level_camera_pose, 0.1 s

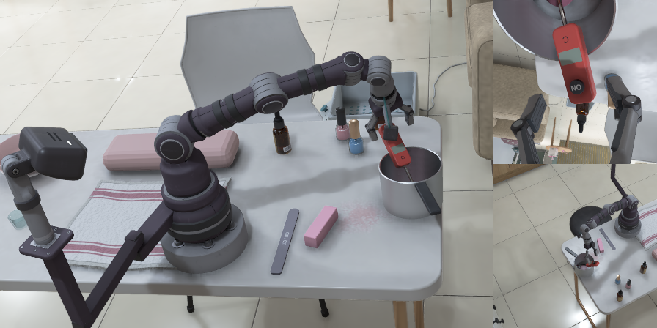R 139 756 1164, 12 89 43, -96 21 -16, 62. Camera 908, -11 56 82, 98 19 0
R535689541512589543404521484062

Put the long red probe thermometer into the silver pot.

R535680537517588544405526484092
